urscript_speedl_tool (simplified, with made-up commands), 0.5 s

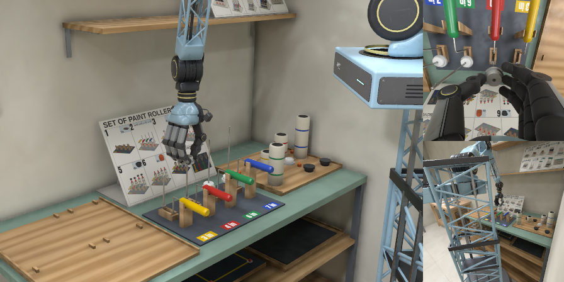R -70 566 1560, 1 100 -6, -70 -4 -71, 32, tips 0 -28 176, 30 24 178, 0 28 178, -30 24 178. Base. Camera 750, 0 32 95, 100 -1 0

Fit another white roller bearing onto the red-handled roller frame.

speedl(in_tool([-0.002, -0.002, 0.042, 0.00, 0.00, 0.00]), a=5)
rq_move(227)
set_thumb([0.000, 0.000, 0.000])
set_index([0.000, 0.000, 0.000])
set_middle([0.000, 0.000, 0.000])
set_ring([0.000, 0.000, 0.000])
set_base([0.000, 0.000, 0.000])
